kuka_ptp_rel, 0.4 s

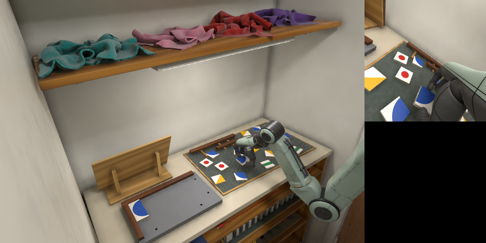R joints -28 10 135 -21 -110 19, 508 167 63, 2 -1 -100, 100 -7 3, 27, tips 22 25 129, 22 88 131, 8 54 76, -14 51 69. Torso joints 531. Camera -152 783 769, 79 -38 -48, -46 -89 -6

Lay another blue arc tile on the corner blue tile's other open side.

PTP_REL {A1 -6.04, A2 4.46, A3 -7.54, A4 10.85, A5 7.50, A6 -9.65}
GRIP(11.7)
